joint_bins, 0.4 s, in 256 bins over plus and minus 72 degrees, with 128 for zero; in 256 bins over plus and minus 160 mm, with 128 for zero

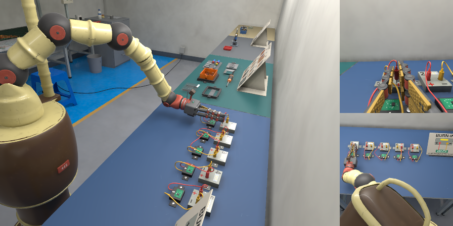R joints -51 53 35 60 -123 65 -27, 723 516 69, 99 1 -10, 1 -100 2, 11. Torso joints 203. Base. Camera 846 -488 639, -31 81 -50, 92 39 5

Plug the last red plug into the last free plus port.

130 129 127 126 126 126 127 0 128 128 128 128
